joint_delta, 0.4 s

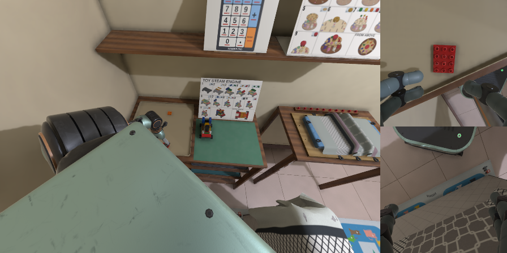R joints -29 11 64 16 -36 -23, 102 -331 688, 0 -1 -100, 97 26 0, 126, tips 0 -75 146, 12 74 147, -12 74 147. L joints -27 46 95 45 -66 102, 276 472 891, 0 0 -100, 15 -99 0, 52, tips 0 35 133, 12 -34 133, -12 -34 133. Torso joints 935. Base. Head 44 56. Camera 101 51 1685, 40 39 -83, 69 -72 0

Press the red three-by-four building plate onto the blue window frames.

Rt500500500i500500500m500500500 L506483481488510489499t500500499i500500500m500500500 B500500500 E499500
